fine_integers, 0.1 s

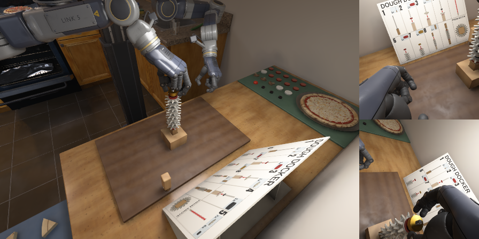R 519 -9 282, 0 -1 -100, 75 66 0, 34, tips 15 22 124, 24 71 126, 6 71 125, -10 41 65, -21 39 59. L 439 192 159, 0 -41 -91, -100 0 0, 30, tips 16 -16 107, 16 -78 108, 6 -44 74, -10 -40 66, -22 -39 59. Base. Camera 878 -225 584, -57 39 -72, 55 84 2
51898,-909,28238,12946,28553,-92,3383,1481,2246,12417,2358,7148,12569,593,7109,12523,-1001,4061,6546,-2113,3884,5891,43948,19190,15873,19871,-19904,4218,2951,1609,-1624,10701,1617,-7784,10759,601,-4365,7423,-974,-4049,6599,-2163,-3936,5921,0,0,0

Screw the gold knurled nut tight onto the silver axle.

52016,-919,28154,7349,30542,-37,3357,1495,2288,12420,2334,7131,12567,592,7104,12480,-998,4032,6485,-2070,3890,5909,43962,19200,15846,19869,-19899,4211,2953,1570,-1610,10690,1581,-7811,10774,604,-4371,7345,-975,-4053,6540,-2147,-3932,5928,3,-2,-2
